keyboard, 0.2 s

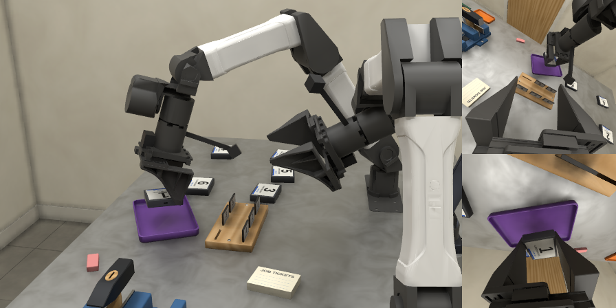R -120 451 1008, -30 95 -7, 28 2 -96, 54. L 69 325 912, -88 47 11, -1 -23 97, 75. Camera 512, -1 34 94, 100 3 0

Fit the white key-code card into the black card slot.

R> a1 f1 x10
